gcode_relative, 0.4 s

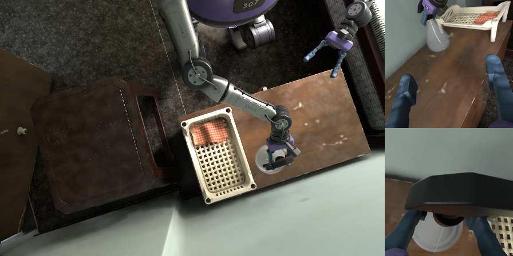R 727 -31 154, 78 -6 -62, -7 -100 1, 44. L 427 212 204, 60 -72 -34, -77 -64 0, 100. Camera 562 -335 1220, -6 3 -100, 30 95 1

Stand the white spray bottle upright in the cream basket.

T1 G91 G1 X0.7 Y0.0 Z-0.7 A-0.1 B-0.3 C0.0 S3.9
